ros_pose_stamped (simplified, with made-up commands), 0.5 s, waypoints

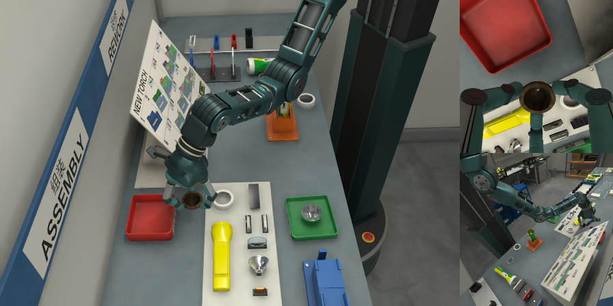R 590 191 81, 0 0 -100, -99 -11 0, 45, tips 0 -30 152, 28 16 152, -27 15 152. Base. Camera 762 806 878, -29 -64 -72, -90 44 -3
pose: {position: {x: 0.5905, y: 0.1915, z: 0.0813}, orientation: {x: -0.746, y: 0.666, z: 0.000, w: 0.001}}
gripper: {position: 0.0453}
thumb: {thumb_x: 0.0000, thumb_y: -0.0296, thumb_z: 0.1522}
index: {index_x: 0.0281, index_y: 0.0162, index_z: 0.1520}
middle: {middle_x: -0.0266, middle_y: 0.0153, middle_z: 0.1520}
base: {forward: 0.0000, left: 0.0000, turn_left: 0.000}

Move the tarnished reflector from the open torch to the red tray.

pose: {position: {x: 0.6386, y: 0.1714, z: 0.0800}, orientation: {x: -0.698, y: 0.716, z: 0.000, w: 0.001}}
gripper: {position: 0.0309}
thumb: {thumb_x: 0.0000, thumb_y: -0.0242, thumb_z: 0.1505}
index: {index_x: 0.0226, index_y: 0.0112, index_z: 0.1504}
middle: {middle_x: -0.0215, middle_y: 0.0103, middle_z: 0.1500}
base: {forward: -0.0001, left: 0.0000, turn_left: -0.001}
